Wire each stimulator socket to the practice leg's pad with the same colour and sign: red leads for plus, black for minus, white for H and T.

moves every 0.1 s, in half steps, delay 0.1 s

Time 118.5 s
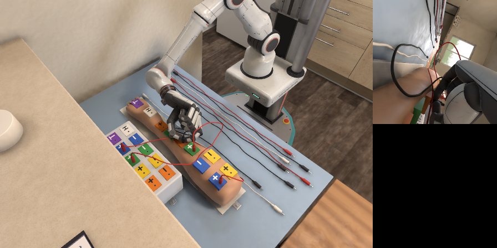C552 R490687375486526404599500486000t518555654i526578659m509564589r486561579l469559572e535602481

hold
R496518500
R496518495
R498518495
R505512496
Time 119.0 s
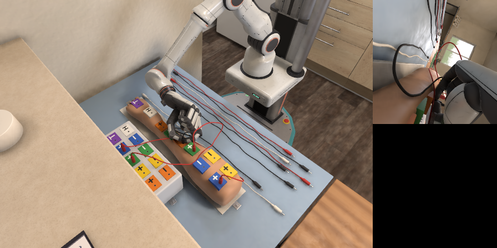C552 R490688375487526404599499486000t518554654i526578658m509564589r486561579l469559572e535603481

R504512500
R504512505
R501512507
R496512507
R498512503
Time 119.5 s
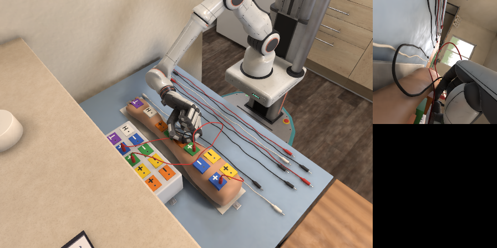C552 R490688375486526404599499486000t518554655i526578659m509564589r486561579l469559572e535602481

R500512500
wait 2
R500506500t509523487i506475483
R500500500t509523488i505476484
R499498502t508516491i504483488m500500503r500499502l501499502
R503492504t506502497i501498495m500498509r500497509l501498505
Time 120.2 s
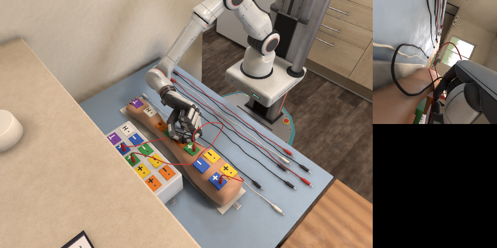C552 R490688375486527405599499486000t519554655i526578659m509564589r486561579l469559572e535602481

R513462514t505493500i499508498m500496511r500499509l501497510
R525430525500498504500t504492501i499510499m500499511r500498511l501498506
R537422521503492520500t501493500i499510501m500500507
R541438505506482538500t500497500i499503501l500500502
R542452494508474551500m500500502
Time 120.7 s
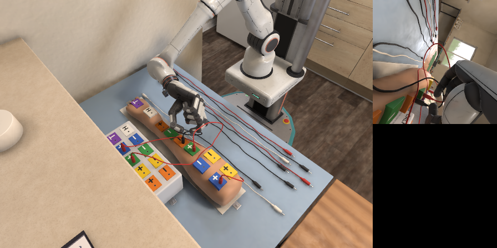C552 R494676379487526404599506488008t525546655i525588656m509562603r486558592l469556580e544595486

R543458490510470556500t500501500i500499500r500500501l500500502
R542466487511470559500l501500502
R543470485509468558500l501500502
R543472485507466557500
R544476483507466557500
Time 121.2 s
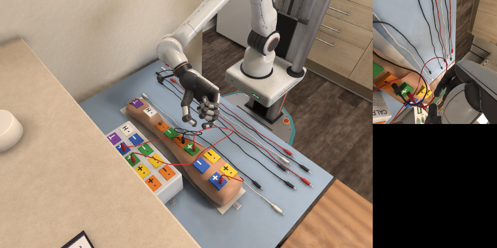C552 R506666375498530405582555515008t525546655i525588657m509561605r486557594l470556584e559588489

R545480482508466555500
R548482479508464555500
R549486479507462552500
R548490479506462551500
R549492477505460553500
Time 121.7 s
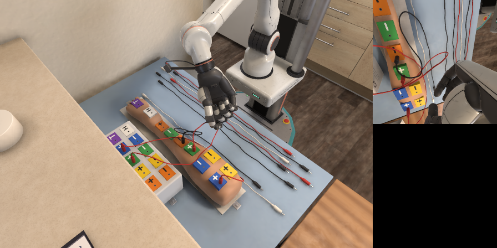C552 R520662370513538409534585540008t525546655i525588657m509561605r486557594l470556584e570584492

R550496476504460550500
R549500475504458550500
R548504476505458549500
R549506475503456548500
R549512475503456548500
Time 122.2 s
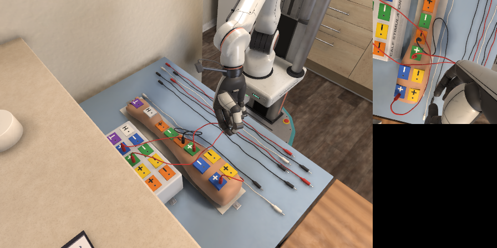C552 R534662363526551418473585545008t525546655i525588657m509561605r486557594l470556584e576583494

R546518475504456546500
R546522475504454546500
R543526476505454544500
R542530478505454544500
R538534478505452544500
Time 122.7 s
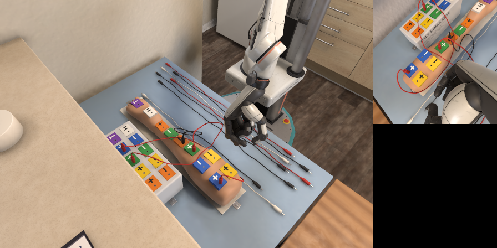C552 R547669357533568434424560523008t525546655i525588657m509561605r486557594l470556584e580583492

R535538478506452542500
R531546481509452542500
R530550483509450542500
R524554486507450541500
R520558488508450539500
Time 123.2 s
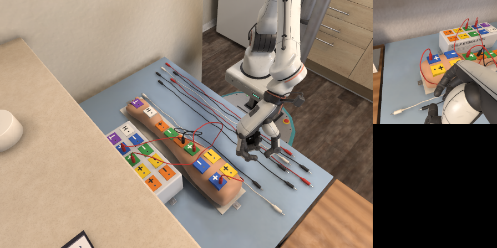C552 R557681352528585455404523484008t525546655i525588657m509561605r486557594l470556584e582585486

R515560490511448538500
R511562492510450535500
R506562497508460527500
R503558499507472520500
R499534502503486511500
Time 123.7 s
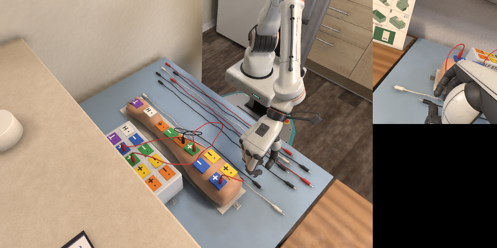C552 R561698350514595474419496442008t525546655i525588657m509561605r486557594l470556584e582587478

R498510503
hold
hold
R497498501500500500500
hold
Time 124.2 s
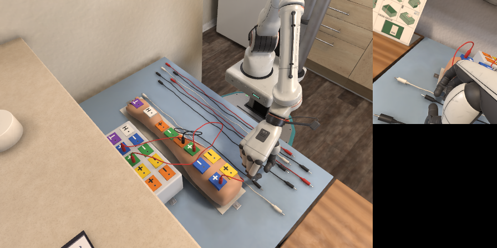C552 R561703350511596476423493437008t525546655i525588657m509561605r486557594l470556584e582588476

R493508492
R482524474
R477534471500498500500
R485532482
R495524497
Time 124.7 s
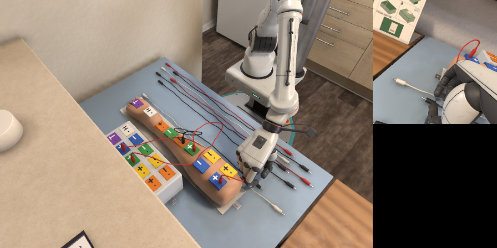C552 R557708345511597477423494436008t525546655i525588657m509561605r486557594l470556584e580591470

R504516505
R505512507497500501500
R503510504
R499508502
hold
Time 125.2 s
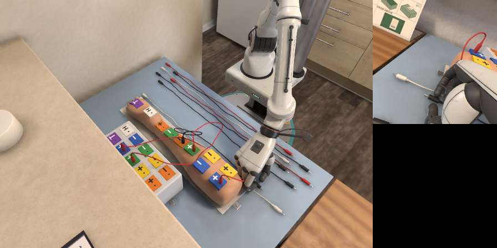C552 R557713345511596476424493436008t525546655i525588657m509561605r486557594l470556584e580592467

R499502502t499502500i500497500
Rt500504500i501495500
Ri501495500
Rt500503500i501494499
Rt499503501i500495500
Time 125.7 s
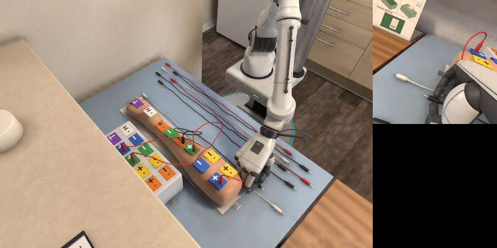C552 R558713345511596476424493436003t525549654i526584657m509561605r486557594l470556584e580592467

Rt499503500i500495500
Rt500503500i500499500
Rt500500499i500498498
Rt500504498i501494497m500500497r500500497l500500498
Rt501507496i502491495m500500495r500500496l501500496
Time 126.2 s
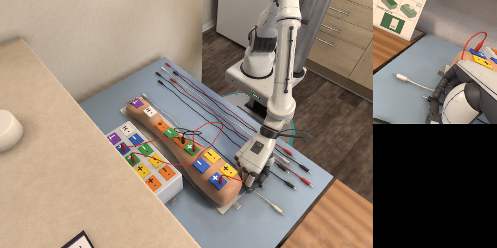C552 R557713345511596476424493436000t525552654i526580657m509561605r486557594l470556584e580592467

R499500502t501508496i502491495r500500496l501501496
Rt501510496i502491496m500500495r500500496l501501496
Rm500500496r500500496l501501497
Ri501491496m500500496r500501496l500501497
Rm500500496r500501496l500501497
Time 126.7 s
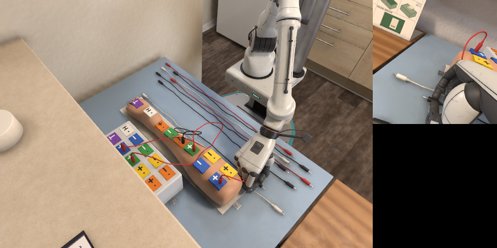C552 R557714345511596476424493436000t525552654i527578656m509562597r486557588l470557578e580592467

R498494503t501511495i501489494m500500496r500501496l500501497
R486462508t502517492i503484491m500500496r500501496l500501497
R474422513500498500500t502516493i503485492m500501496r499501497l500501497
R467390514496484507500t502517492i503484491r499501497
R464382512494470515500t501515492i500486491m500502498r499502498
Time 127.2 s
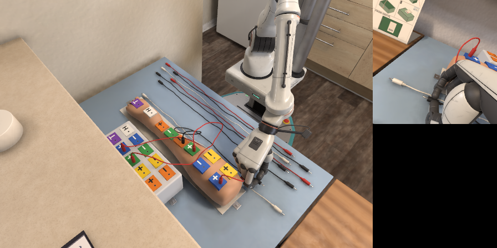C552 R554706346511596476424493435000t525552654i529577656m509562591r486559582l469559574e580590472

R461382508493468521500t502518491i504482490
R461384503489468524500t502519490i504481489r500502499
R460388502487470527500
R457390503487472532500
R455394502488474534500
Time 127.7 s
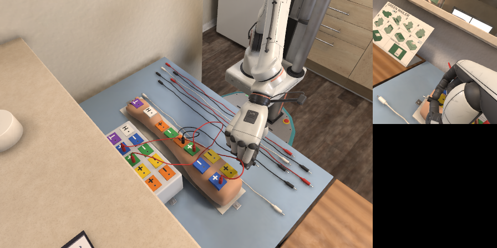C552 R543674347499595469448473419000t525552654i526577657m509564589r486561580l469559572e579584489

R454400504487478536500
R451402502487480539500
R446398502487482543500
R450412499488488537500
R465446501493494524500
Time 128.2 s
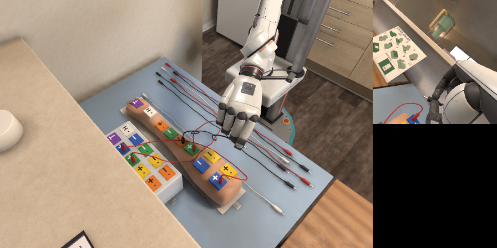C552 R529646346474585455479450416000t525552654i526577657m509564589r486561580l469559572e581582498

R478472502497496514500
R480476503498498512500
R482476504496498511500t502518491i504483490
R483476502496498511500t501514494i502486493m500500499r500501499l500501499
R483476502498500512500t501510496i502490495
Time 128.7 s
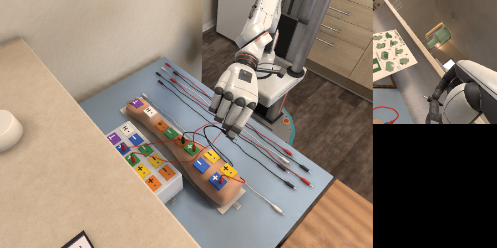C552 R522636345463578450492444418000t525552654i526577657m509564589r486561580l469559572e581582500

R483476502498500512500t501509496
R475468500496500516500t501510495
R451448498494502531500t501511495i502489494
R424436496496506544500t501510495i502490494e492504486
R410446493500510548500t501512494i502488493m500500501l501499501
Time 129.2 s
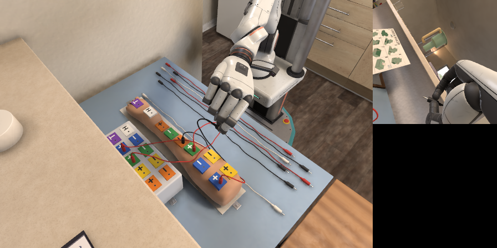C552 R514627344451570447503441419000t525552655i526577657m509564588r486562579l469560571e580583499

R381460491504514558500t502515493i503486492
R359508489515518563500t502516492i503484491
R362544489523518561500t502518491i504483490
R390584491531516554500t502520490i502481488
R438606492534512545500
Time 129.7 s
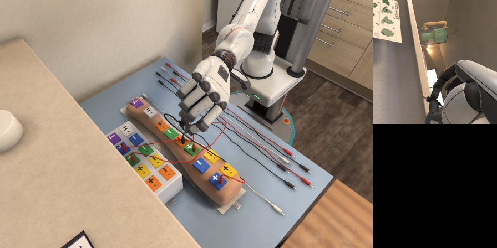C552 R487623342423548458517452414000t525552655i529577657m509564589r486562579l469559572e574585489

R469616494541508541500
R481624496544506536500t503520489
R492616498537504528500
R497594501526502519500
R501550503513500510500
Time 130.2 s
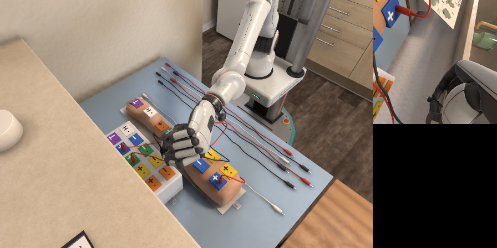C552 R476653341407529479520493402000t524552655i526577658m509564589r486562579l469559572e567591473

hold
Rt503518491i504483489
Rt502514493i503487492m500500499l500500499
Rt501509495i502491494r499500499l500501499
R499498502
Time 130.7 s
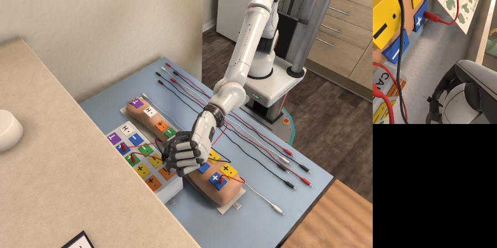C552 R476659341405526480520500402000t525552655i526577658m509564589r486562579l469559572e567592471

Rl501500500
hold
R501498503
hold
R503504504
R507540504502500501500
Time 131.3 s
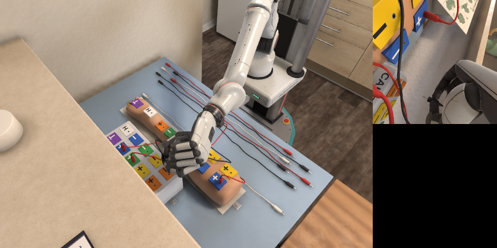C552 R476659341405526480520500402000t525552655i526577657m509564588r485562578l469560571e567593471

R511574504503500502500
R510578503t501511495i502490494m500500501r500500501l500500501
R503554504t502513494i503488493
R500528504t502514493i503486492
R500516504t502514494i502487493l501500500
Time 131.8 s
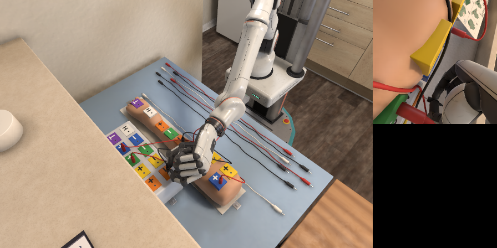C552 R477675341405525481520502402000t525552655i528577657m509564589r485561579l468560572e565596465

R501508503t500509496i500490495m500500499r500500499
R499508502
Rt501510496
hold
Rt502512494i503488493m500500501
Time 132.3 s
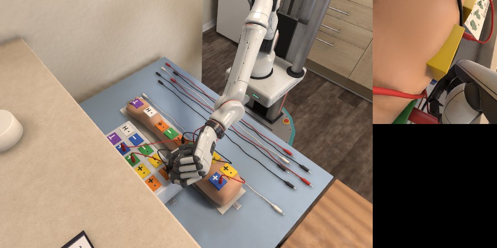C552 R477677341405525481520501402000t524552655i526578658m509564588r486561579l468560572e564597464

Rt502514493i503486492
R500502504t503518491i504482489
R500504504t503522488i503478486
R501508503t504525486i505476484
R501512503
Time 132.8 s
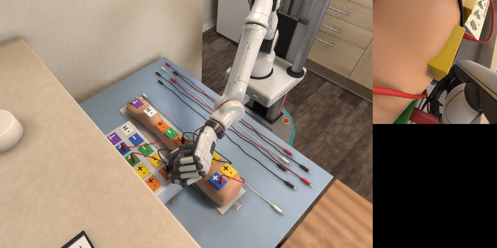C552 R477677341405525481520501402000t524553655i526578658m509564589r486561579l468560572e564597464

R500514504
R500512504
R500516504
R500518504
R500522504
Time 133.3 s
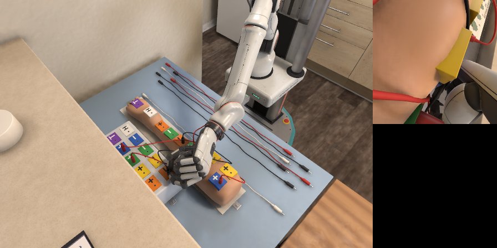C552 R477679341405525480520501402000t523553655i527578658m509564589r486561579l468560572e564598463

R500524504
R502526505
R500526504
R500524504
hold
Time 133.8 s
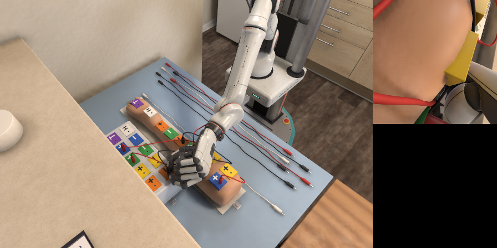C552 R477680341405525480521501402000t522553655i527578658m509564589r486561579l468560572e563598462

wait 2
R500512504t506523488i505477485
R500506504t506522488
R501504503t505516492i503485490m500499504r500499502l501499502
R504496505t504503497i501499496m500499506r500497509l502497507
R525470505t503494500i499509498m500497511r500498509l502495509
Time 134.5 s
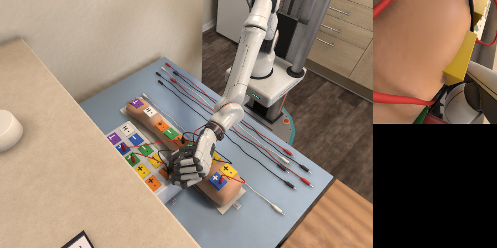C552 R477680341405525480520501402000t522553655i526578658m509563590r486561579l468559572e564598463

R550442505498500499500t502492500i499510499m499499512r500498511l501498509
R575420501488504489500t500492501i499509501l500499505
R585418495480510475500t500497500i500503501m500500503r500499504
R595422490472512464500m500500502l500500502
R599434487468512459500l501500501
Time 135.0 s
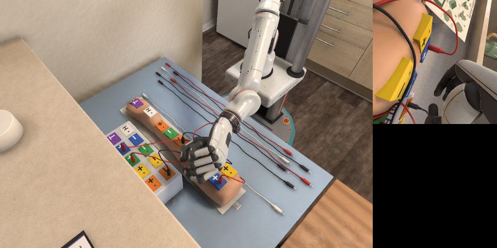C552 R492666341407532481517492402009t525545655i525589656m509561604r486557593l469555583e572591471

R605444486470510456500m500501501
R606456484473510455500
R608468483475508451500
R611484482477508451500
R607496482482508451500
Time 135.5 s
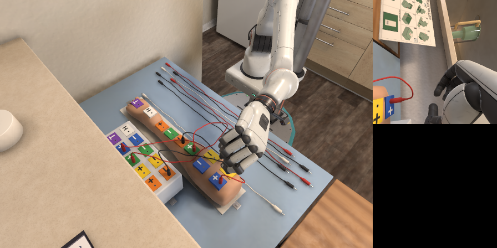C552 R521655337426563477498463407008t525546654i525588657m509562605r486557593l470555584e580587479

R605510481485506450500
R600524481488508447500
R595538482493510448500
R589552481497512448500
R578566484501514450500
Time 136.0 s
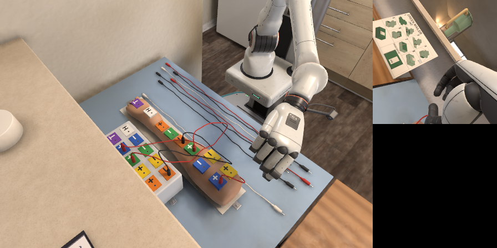C552 R551662331460587472470458414008t525546654i525588657m509562605r486557593l470555584e584587478

R567580487503516449500
R554592489503520449500
R539600492506524448500
R525604496509526452500
R513596498507524463500
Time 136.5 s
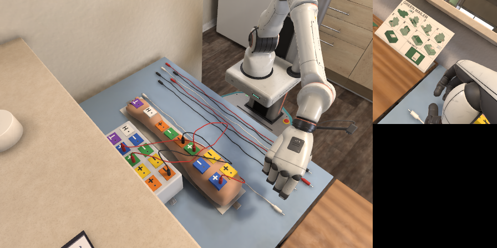C552 R570686327500598479440483422008t525546654i525588657m509562605r486557593l470555584e585592467

R506584501506518473500
R502544501502510485500
R499512502
hold
hold
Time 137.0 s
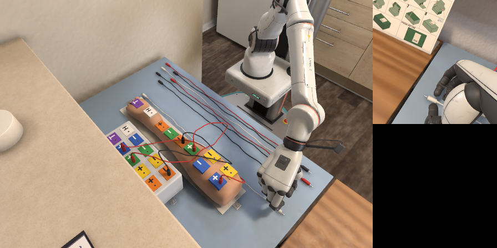C552 R573703327518597481428500431008t525546654i525588657m509562605r486557593l470555584e583597459

hold
hold
R500496504
hold
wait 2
R484518488
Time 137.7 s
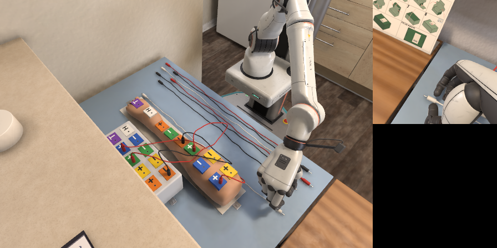C552 R573703327518597481428500431008t525546654i525588657m509562605r486557593l470555584e583597459

R472536477
R476542482
R489530491500500500500
R496526500
R499522502
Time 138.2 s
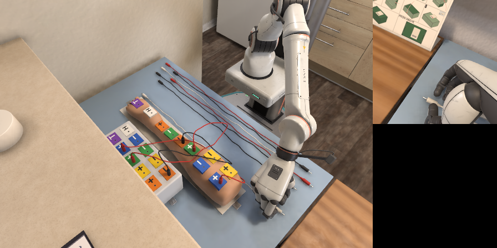C552 R569711323518597482428501431008t525546654i525588657m509562605r486557593l470555584e582602453

R501514503
hold
R501498503
Rt500502500i500497500
Rt500504500i500495500
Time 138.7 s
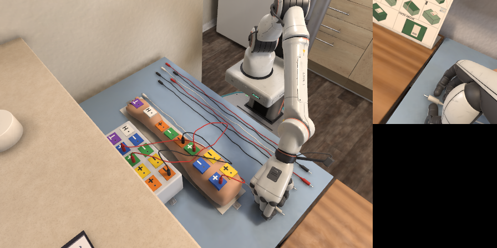C552 R569714323518597482428500431008t525546654i525588657m509562605r486557593l470555584e582603452

Ri500495500
Rt499503500i500495500
Rt500503500i501495500
Ri501495500
Rt500503500i500495500
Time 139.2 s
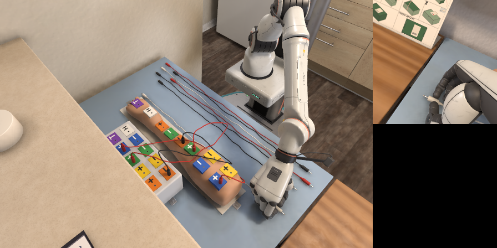C552 R569714323518597482428500431000t524551654i526581657m509562605r486557593l470555584e582603452

Rt500501499i500498498
Rt501505497i501495496m500500496r500500497l500501497
Rt501508496i502492495m500499495r500500496l501500496
Rt501509496m500500495r500500496l501501496
Rt501509496i501491496m500500495r500500496l501501496
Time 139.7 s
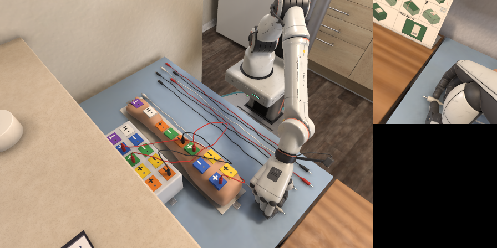C552 R569714323518597482428500431000t524552653i527578656m509562601r486557590l470556581e582603452

Rm500500496r500500496
Rt501509497m500500496r500501496l500501497
Rm500500496r500501496l500501497
R498492503t502512495i502489494m500500496r500501496l500501497
R481464513t503517492i504484491m500500496r500501496l500501497
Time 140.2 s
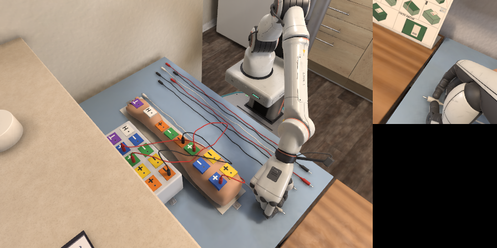C552 R569714323518597482428500431000t524552654i526578656m509562594r486558584l470558576e582603452

R465432522500498504500t503517491m500501497l500501497
R454408529496494519500t503518491i504483490m500501497r499502498l500501498
R448402531494490536500m500502498r499502498l500501499
R443402532492488546500
R439406530493488549500
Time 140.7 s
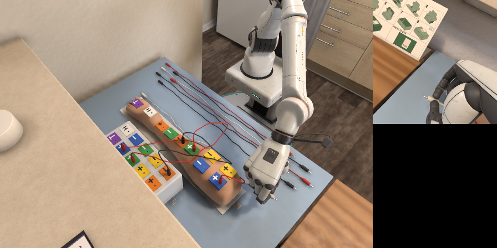C552 R557694329502598479433485427000t524553654i526578656m509564589r486560580l469559572e581595462

R436408533491490548500
R434412532492492546500
R430416534492492546500
R428420535492492546500
R423422535492492546500
